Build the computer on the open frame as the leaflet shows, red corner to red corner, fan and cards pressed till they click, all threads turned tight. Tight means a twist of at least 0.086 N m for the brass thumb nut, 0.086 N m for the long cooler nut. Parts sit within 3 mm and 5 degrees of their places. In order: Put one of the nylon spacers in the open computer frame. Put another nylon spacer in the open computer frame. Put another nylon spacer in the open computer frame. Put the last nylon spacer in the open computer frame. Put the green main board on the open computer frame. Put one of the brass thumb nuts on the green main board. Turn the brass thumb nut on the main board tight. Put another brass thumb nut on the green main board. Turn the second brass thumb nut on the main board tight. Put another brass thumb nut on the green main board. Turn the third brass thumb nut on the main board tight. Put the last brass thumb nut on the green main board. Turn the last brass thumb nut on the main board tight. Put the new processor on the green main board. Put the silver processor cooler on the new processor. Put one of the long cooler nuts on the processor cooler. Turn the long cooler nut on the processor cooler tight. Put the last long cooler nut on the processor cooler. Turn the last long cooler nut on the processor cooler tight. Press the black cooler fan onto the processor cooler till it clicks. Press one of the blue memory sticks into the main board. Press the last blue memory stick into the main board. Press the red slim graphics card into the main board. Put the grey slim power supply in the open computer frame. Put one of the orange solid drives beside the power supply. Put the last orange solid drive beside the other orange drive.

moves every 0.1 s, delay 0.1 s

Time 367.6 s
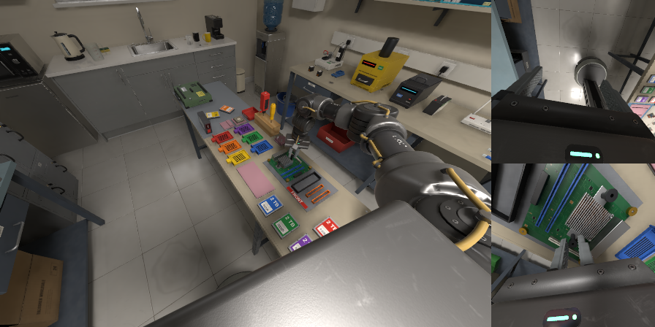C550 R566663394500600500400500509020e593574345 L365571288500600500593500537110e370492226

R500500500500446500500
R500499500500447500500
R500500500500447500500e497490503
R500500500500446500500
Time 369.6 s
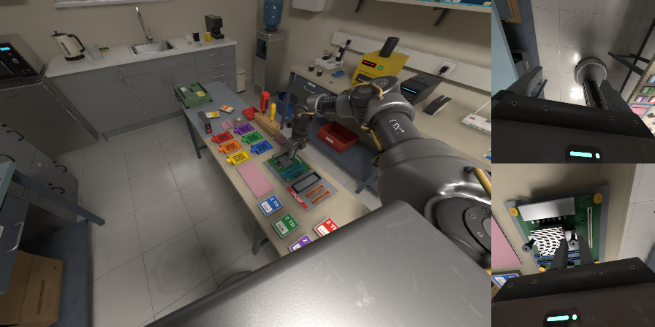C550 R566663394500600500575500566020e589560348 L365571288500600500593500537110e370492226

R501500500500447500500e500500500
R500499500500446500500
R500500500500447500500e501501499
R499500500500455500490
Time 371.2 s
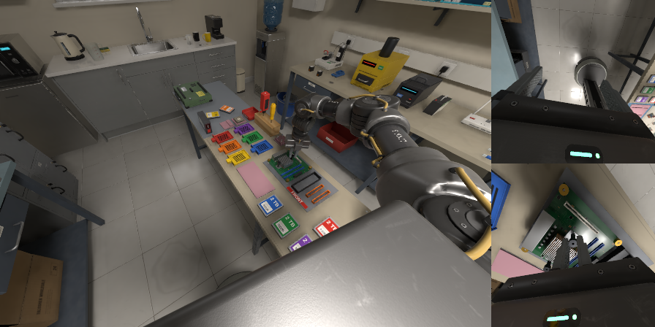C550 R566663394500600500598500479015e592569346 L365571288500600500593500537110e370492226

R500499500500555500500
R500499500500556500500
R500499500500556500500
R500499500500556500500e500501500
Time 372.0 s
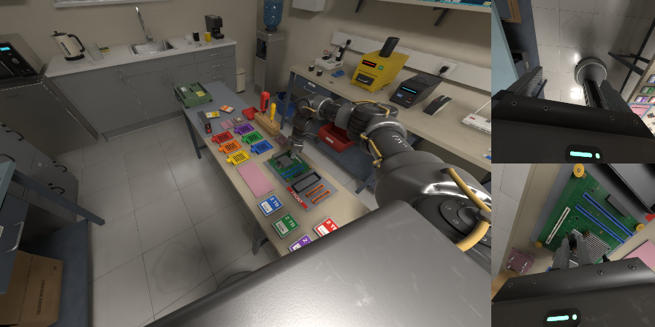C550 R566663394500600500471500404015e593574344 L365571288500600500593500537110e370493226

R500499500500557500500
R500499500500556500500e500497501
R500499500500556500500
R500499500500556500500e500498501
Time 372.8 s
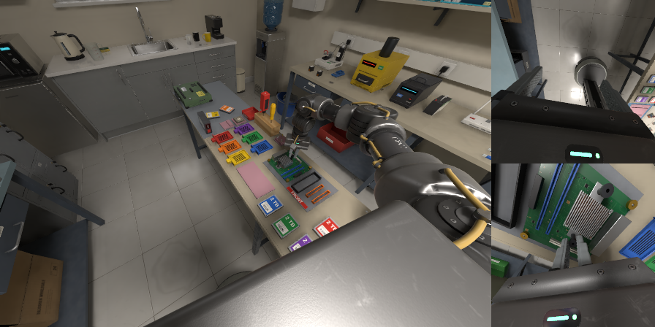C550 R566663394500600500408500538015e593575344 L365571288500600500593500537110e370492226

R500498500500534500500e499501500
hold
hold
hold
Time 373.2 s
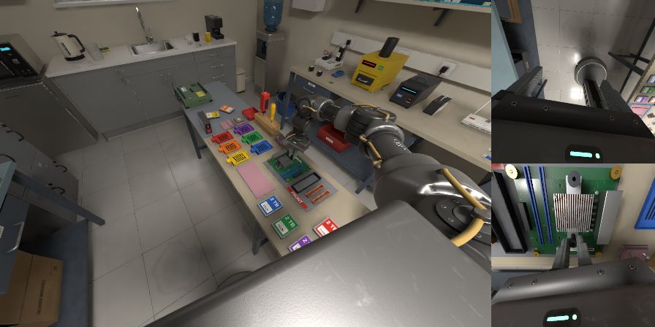C550 R566664394500600500430500572015e593577344 L365571288500600500593500537110e370493226

R500499500500477500510
R500499500500454500506
R500499500500444500500
R500500500500443500500
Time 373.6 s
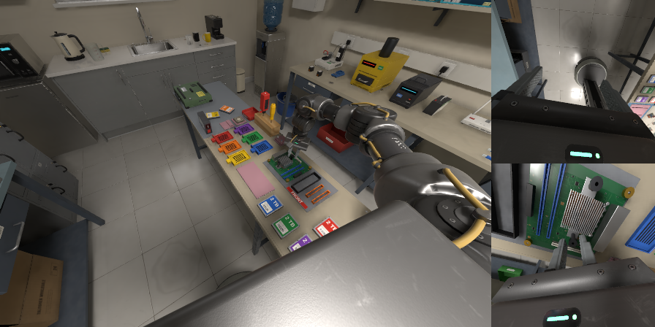C550 R566663394500600500407500536023e593576344 L365571288500600500593500537110e370493226

R500500500500443500500e500491502
R500500499500444500500
R500500499500444500500
R500500500500444500500
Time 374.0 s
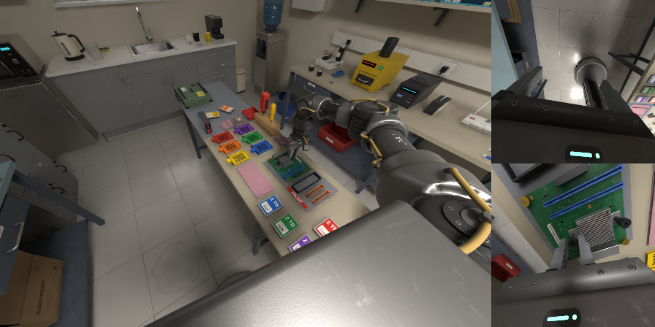C550 R566663394500600500411500455021e593572345 L365571288500600500593500537110e370493226

R500500500500444500500e498489503
R500500500500445500500
R500499500500443500500
R500499499500443500500
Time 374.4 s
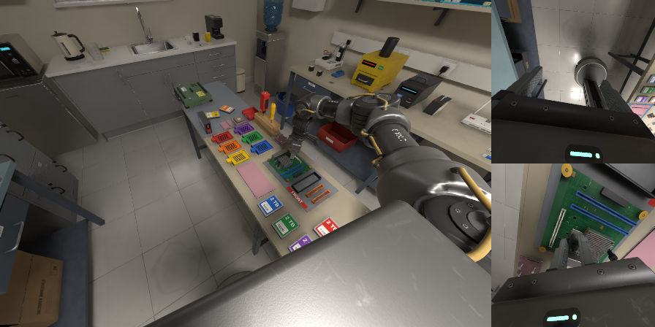C550 R566663394500600500473500404021e592568346 L365571288500600500593500537110e370492226

R500500500500444500500
R500500500500445500500
R500499500501444500500
R500500500500444500500e496488502
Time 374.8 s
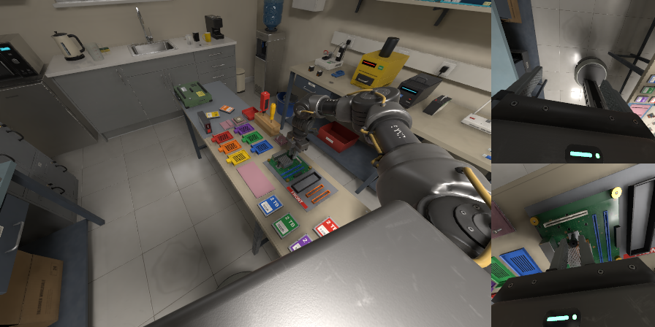C550 R566663394500600500553500415021e591565347 L365571288500600500593500537110e370492226

R500500500500444500500
R500499500500444500500
R500500499500444500500
R500500500500444500500e500499499
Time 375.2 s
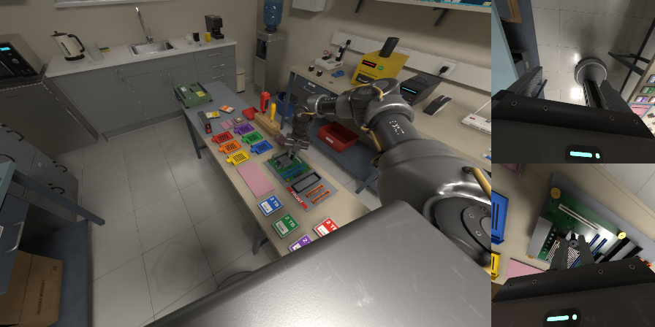C550 R566663394500600500598500483021e590561348 L365571288500600500593500537110e370492226

R501500500500445500500
R501500500500444500500e501500499
R500500500500444500500e501502499
R500500500500444500500
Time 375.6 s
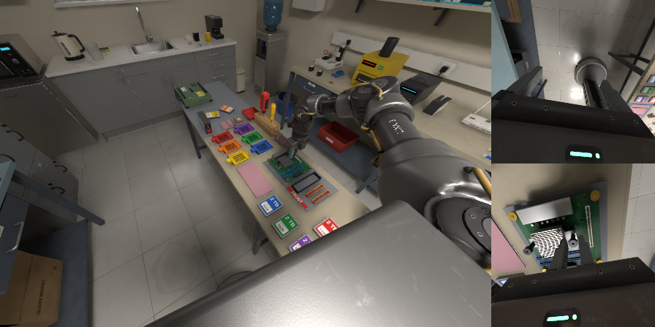C550 R566663394500600500579500561021e589560348 L365571288500600500593500537110e370492226

R500500500500444500500e500500500
R500499500500443500500
R500500500500444500500e500499500
R500499500500452501489
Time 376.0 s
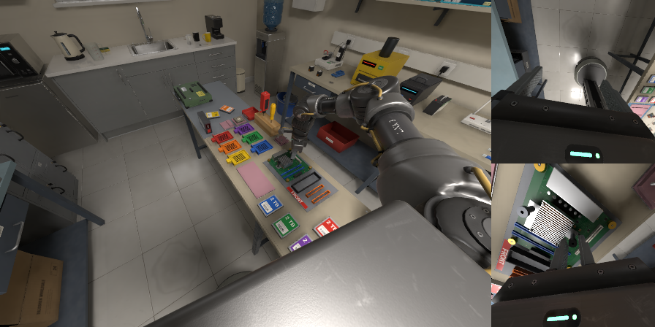C550 R566663394500600500508500600021e589560348 L365571288500600500593500537110e370492226

R500500499500490500500
R500499500500532500500
R500500500500552500500
R500500500500556500500
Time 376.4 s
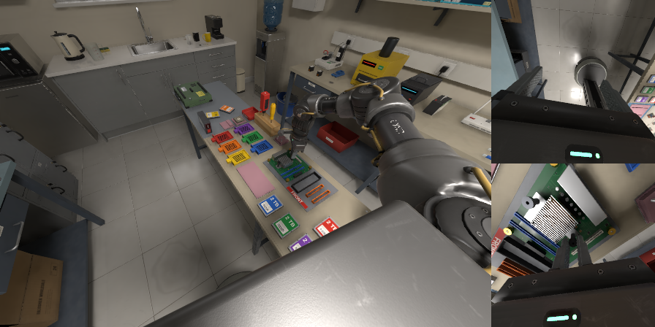C550 R566663394500600500511500599015e590560348 L365571288500600500593500537110e370492226

R500500500500557500494
R500500500500557500500
R500500500500556500500
R500500500500556500500
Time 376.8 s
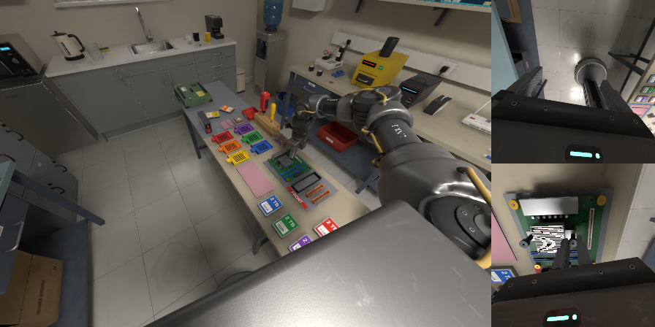C550 R566663394500600500582500558015e591564347 L365571288500600500593500537110e370492226

R500500500500556500500
R500500500500557500500
R500500500500557500500
R500500500500556500500
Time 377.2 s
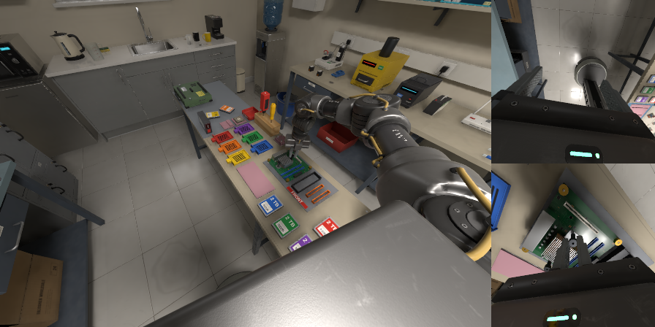C550 R566663394500600500598500479015e592569346 L365571288500600500593500537110e370492226

R500500500500556500500
R500500500500556500500
R500500500500557500500e500505499
R500500500500557500500
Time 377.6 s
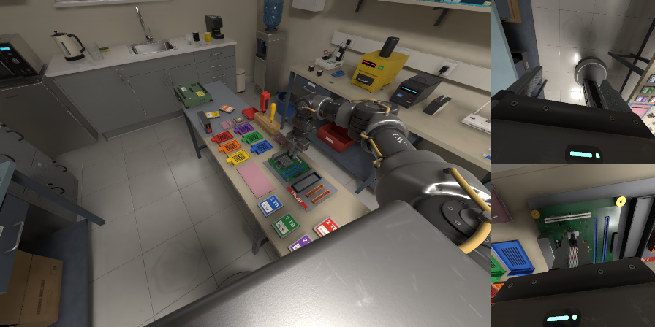C550 R566663394500600500550500413015e593573345 L365571288500600500593500537110e370492226

R500500500500556500500e499501501
R500500500500555500500
R500500500500556500500e500500500
R500500500500557500500
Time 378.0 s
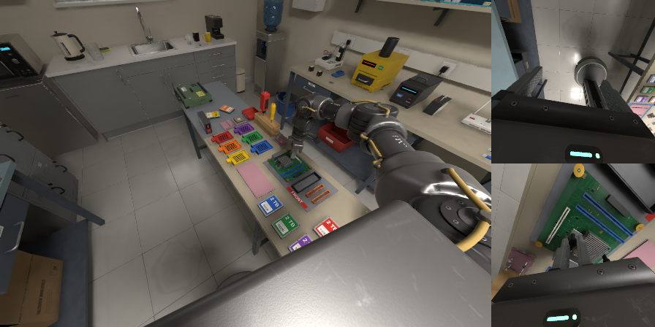C550 R566663394500600500470500405015e593574345 L365571288500600500593500537110e370492226

R500500500500556500500e499500501
R500500500500555500500
R500500500500556500500e499497502
R500500500500557500500
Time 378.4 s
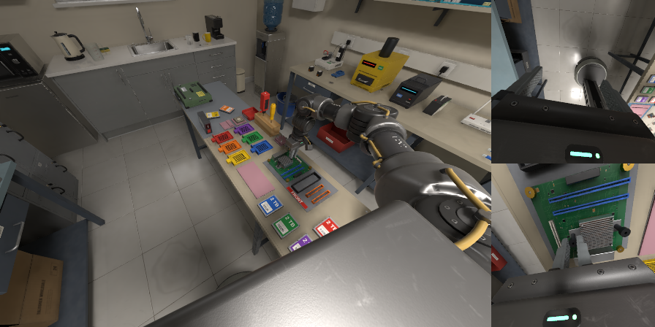C550 R566663394500600500409500458015e593575344 L365571288500600500593500537110e370492226

R500500500500556500500e500500500
R500500500500556500500
R500500500500557500500
R500500500500553500500
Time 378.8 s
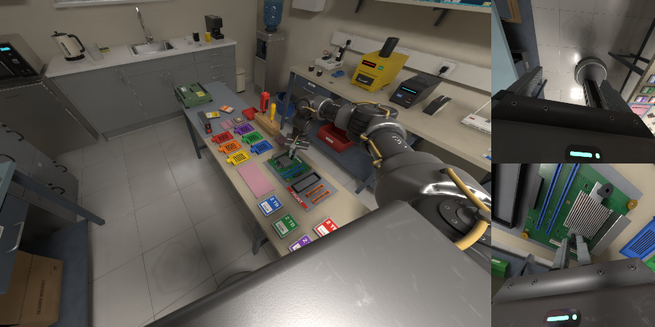C550 R566663394500600500408500539015e593575344 L365571288500600500593500537110e370492226

R500500500500533500500
hold
R500500500500502500500
hold
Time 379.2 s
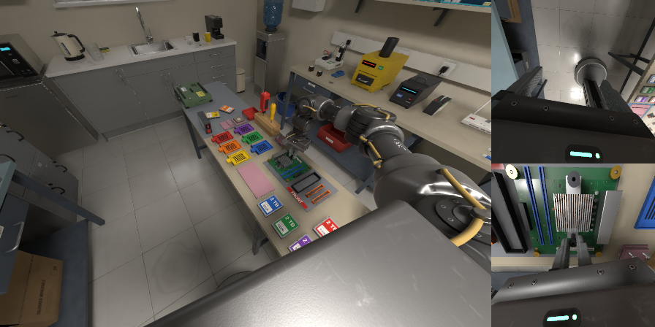C550 R566663394500600500430500572015e593577344 L365571288500600500593500537110e370493226

hold
R500500500500477500510e500494502
R500500500500453500506
R500500500500444500500
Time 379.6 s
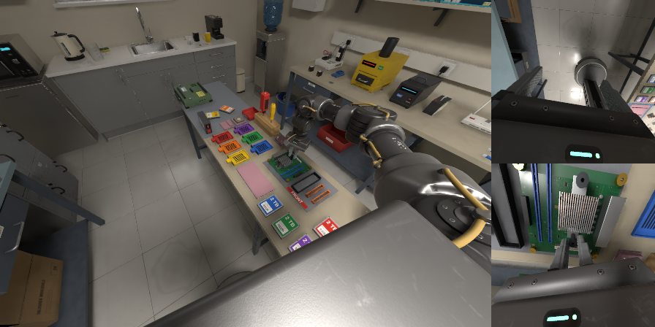C550 R566663394500600500416500555024e593576344 L365571288500600500593500537110e370492226

R500500500500444500500
R500500500500444500500
R500500500500444500500e498489504
R500500499500443500500
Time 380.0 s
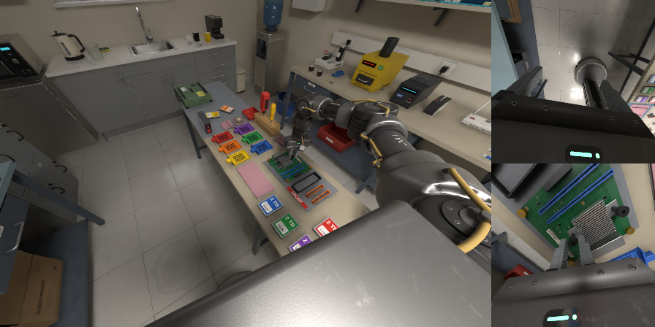C550 R566663394500600500403500475021e593573345 L365571288500600500593500537110e370492226

R500499500500444500500
R500499500500445500500
R500500500500444500500
R500500500500444500500
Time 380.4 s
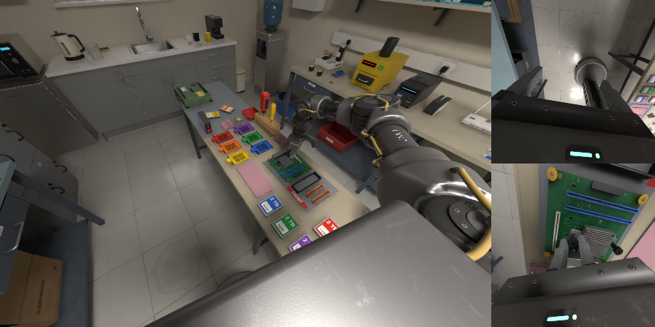C550 R566663394500600500454500411021e593569346 L365571288500600500593500537110e370492226

R500500500500444500500
R500499500500444500500e496487503
R500500500500444500500
R500499500500443500500
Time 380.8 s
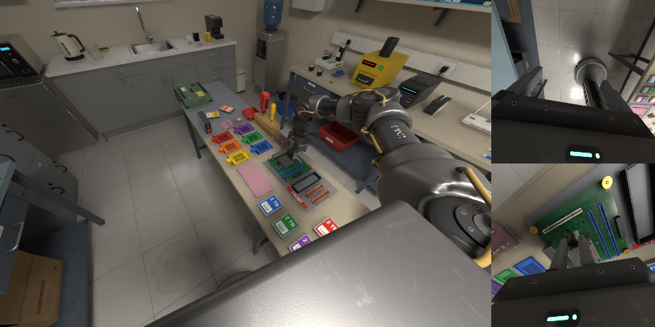C550 R566663394500600500534500406021e591565347 L365571288500600500593500537110e370492226

R500500499500443500500
R500500500501444500500
R500500500501444500500
R500500500500445500500
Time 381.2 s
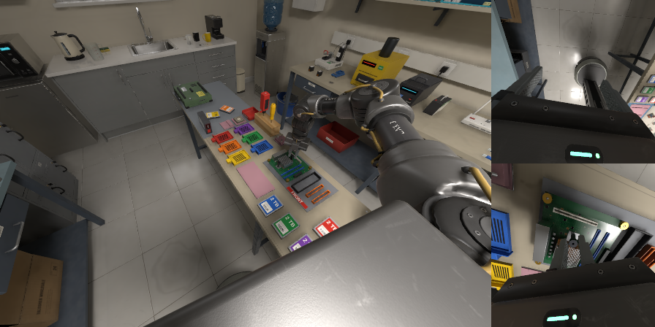C550 R566663394500600500593500463021e590561347 L365571288500600500593500537110e370492226

R500500500500445500500e500500500
R500499500500444500500e502502499
R501500500500444500500e502503499
R500500500500444500500
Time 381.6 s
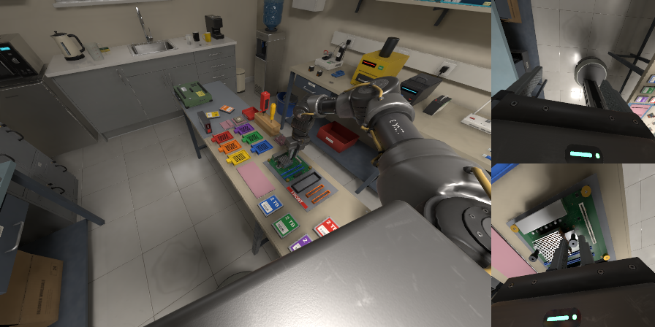C550 R566663394500600500590500543021e590560348 L365571288500600500593500537110e370492226

R501500500500443500500e500501501
R500499500500443500500
R500500500500445500500e501501499
R499500500500444500500
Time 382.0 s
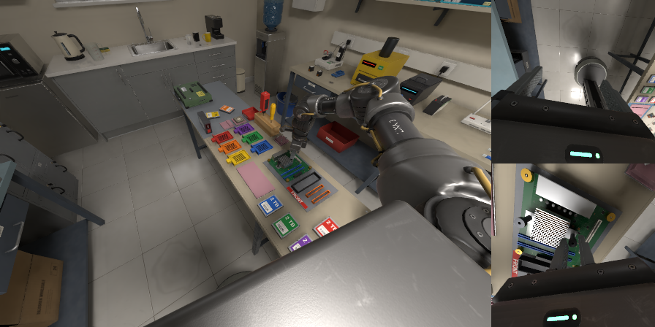C550 R566663394500600500529500596021e589560348 L365571288500600500593500537110e370493226

R500500500500451500489
R500499500500490500500
R500500499500532500500
R500500500500552500500
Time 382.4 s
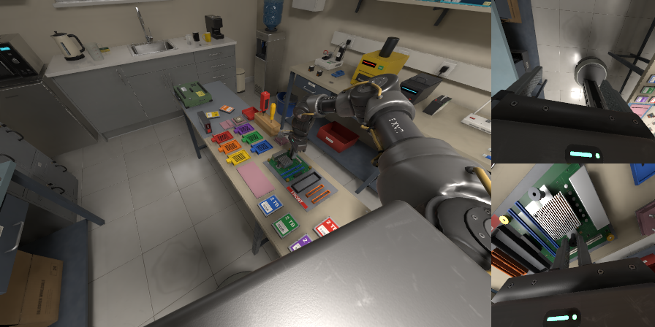C550 R566663394500600500491500600015e589558348 L365571288500600500593500537110e370492226

R500500500500557500500
R500500500500556500494
R500500500500557500504
R500500501501556500500
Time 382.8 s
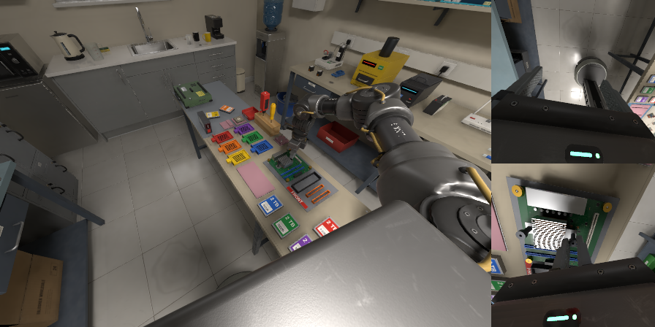C550 R566663394500600500567500574014e591563347 L365571288500600500593500537110e370492226

R500500501501556500500
R500500501500556500500
R500500500500557500500
R500500500501555500500
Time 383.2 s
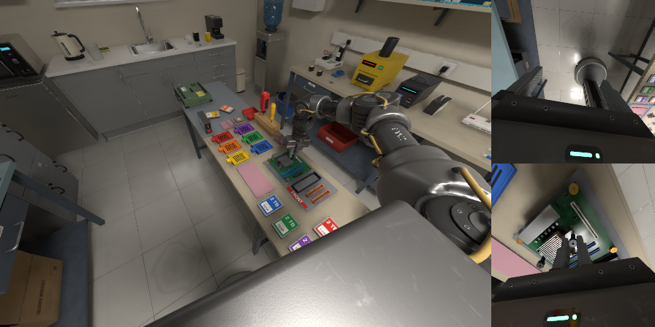C550 R566663394500600500600500499014e592567346 L365571288500600500593500537110e370492226

R500500500500556500500
R500500500500556500500e500506498
R500500500500557500500
R500500500500556500500
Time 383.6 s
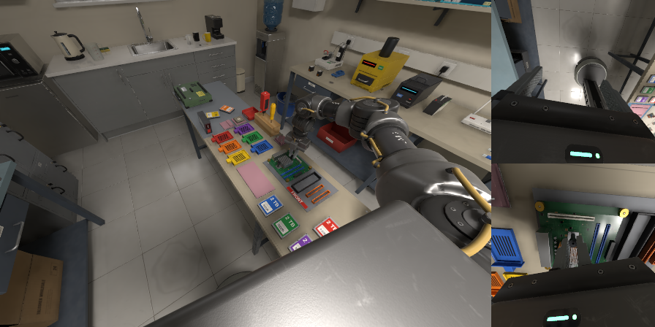C550 R566663394500600500567500426014e593571345 L365571288500600500593500537110e370493226

R500500500500556500500
R500500500500557500500
R500500500500556500500e500500500
R500500500500556500500
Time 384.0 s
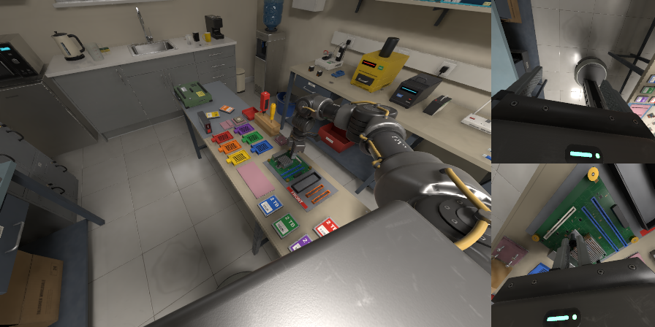C550 R566663394500600500490500401014e593575344 L365571288500600500593500537110e370492226

R500500500500556500500e500499500
R500500500500557500500
R500500500500556500500e500500500
R500500500500556500500
